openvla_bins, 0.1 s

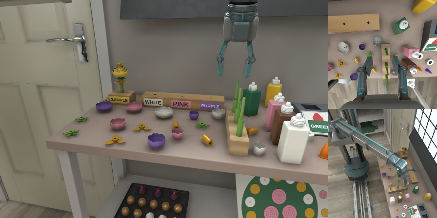R 182 -100 546, 6 83 56, 97 8 -21, 51. Base. Camera 1077, -1 -92 -38

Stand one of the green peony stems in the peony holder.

129 128 129 129 128 127 59 128 128 128
